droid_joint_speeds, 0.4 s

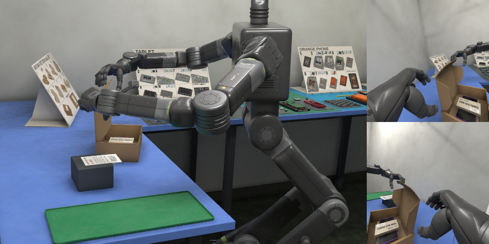R joints 56 53 -56 77 143 -49 -52, 551 -199 207, 0 72 -69, 65 52 55, 59, tips 15 10 125, 21 84 125, 4 84 125, -12 84 122, -27 87 109. L joints 55 54 -56 86 137 -40 -44, 543 170 208, 3 -71 -70, -69 49 -53, 60, tips 15 -9 124, 24 -84 125, 6 -85 125, -10 -40 66, -21 -39 60. Torso joints 283. Base. Camera 290 1723 623, -2 -96 -28, -100 1 4

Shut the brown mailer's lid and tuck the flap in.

[-0.19, -0.28, 0.25, 0.11, -0.22, 0.16, 0.01, 0.38, 0.000, 0.000, 0.000, 0.000, 0.000, 0.000, 0.000, 0.000, 0.000, 0.000, 0.000, 0.000, 0.000, 0.000, 0.000, -0.05, -0.27, 0.02, 0.05, -0.04, 0.24, -0.10, 0.37, 0.000, 0.000, 0.000, 0.000, 0.000, 0.000, 0.000, 0.000, 0.000, 0.000, 0.000, 0.000, 0.000, 0.000, 0.000, 0.000, 0.000, 0.000, 0.000]
